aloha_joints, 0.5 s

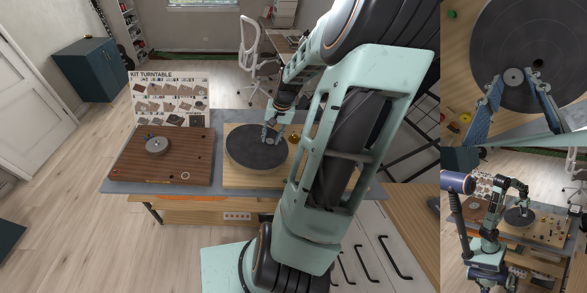R joints 26 22 7 109 -5 45 9, 478 -165 122, 8 -4 -100, 41 91 -1, 43. Torso joints 355. Base. Camera -2 124 640, 66 -9 -74, -14 -99 0
[0.453, 0.383, 0.130, 1.894, -0.089, 0.785, 0.152, 0.31, 0.355, 0.000, 0.000, 0.000]

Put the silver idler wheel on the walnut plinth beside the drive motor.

[0.256, 0.396, 0.268, 1.866, -0.168, 0.818, 0.295, 0.24, 0.355, 0.000, 0.000, 0.000]
